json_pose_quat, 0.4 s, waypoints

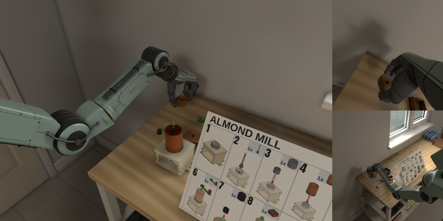R 793 -183 95, 1 0 -100, 94 -34 1, 50, tips 20 20 149, 30 89 150, 8 90 150, -13 51 68. Camera 24 -589 727, 66 42 -62, 49 -87 -6
{"arm": {"position": [0.793, -0.183, 0.095], "rotation": [0.005, 0.817, 0.576, 0.004], "gripper": 0.050, "thumb": [0.020, 0.020, 0.149], "index": [0.030, 0.089, 0.150], "middle": [0.008, 0.090, 0.150], "ring": [-0.013, 0.051, 0.068]}}

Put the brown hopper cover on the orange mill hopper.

{"arm": {"position": [0.716, -0.212, 0.150], "rotation": [0.000, 0.813, 0.582, -0.001], "gripper": 0.036, "thumb": [0.021, 0.034, 0.147], "index": [0.030, 0.082, 0.149], "middle": [0.008, 0.082, 0.148], "ring": [-0.013, 0.052, 0.068]}}
